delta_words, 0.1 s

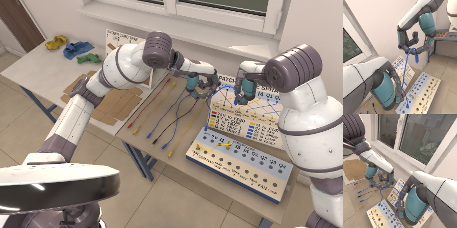R 135 571 498, -27 96 1, 6 1 100, 0, tips 24 45 134, 28 65 136, 9 55 79. L 37 628 560, 11 97 -22, -89 0 -46, 0, tips 24 -48 134, 28 -67 135, 9 -54 86. Base. Camera 1084, -11 78 62, 99 14 0

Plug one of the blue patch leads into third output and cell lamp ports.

R open 1t501506497i501494497m500500500 L open 18t500518501i497481500m500500507 B500500500
